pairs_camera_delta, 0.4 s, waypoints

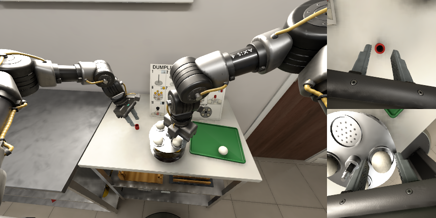R 56 123 510, 0 71 70, 74 47 -48, 50. L -153 62 678, 32 75 58, -33 66 -67, 38. Base. Camera 583, 0 -71 -70

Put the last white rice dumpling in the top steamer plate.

R: position x=+1 y=-11 z=-10 rotation rx=-0.1 ry=+0.0 rz=+0.0 grip=-1 | L: position x=+0 y=+0 z=+0 | base forward=+0 left=+0 turn_left=+0.0
